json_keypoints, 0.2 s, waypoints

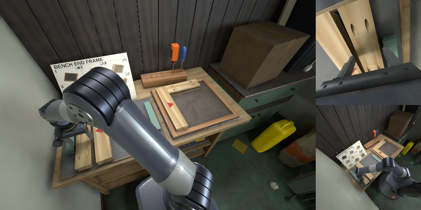R 430 368 76, 0 0 -100, 2 100 0, 78. Base. Head -20 49. Camera 14 128 679, 62 -23 -75, -35 -94 0
{"arm": {"points": [429.6, 368.2, 196.0, 428.7, 319.2, 76.1, 430.6, 416.8, 76.0]}, "base": [0.0, 0.0, 0.000], "head": [-0.354, 0.850]}

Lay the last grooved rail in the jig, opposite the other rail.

{"arm": {"points": [413.1, 368.4, 192.6, 412.3, 319.5, 72.6, 414.2, 417.1, 72.6]}, "base": [-0.1, -0.1, 0.000], "head": [-0.352, 0.848]}
